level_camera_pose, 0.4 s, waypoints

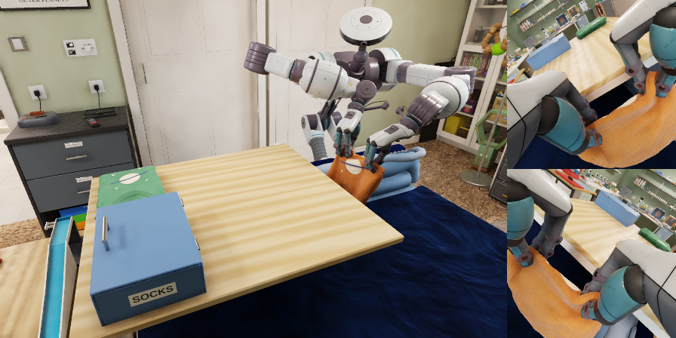R 348 517 1113, -6 99 -15, -72 -14 -68, 3, tips 20 38 155, 33 59 154, 6 64 156. L 416 519 1001, -16 99 1, 93 15 34, 2, tips 23 -43 154, 30 -67 155, 5 -64 155. Base. Camera 1407, -1 46 89, 100 2 0
R587629528494599485428486432003t500500500i500500500m500500500 L604630500484599501593515534002t500500500i500500500m500500500 B500500500

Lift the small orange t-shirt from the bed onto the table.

R585626528498599486443487419000t504538486i495484492m501489494 L607627504485599500585513550000t502467487i498520491m502511494 B500500501
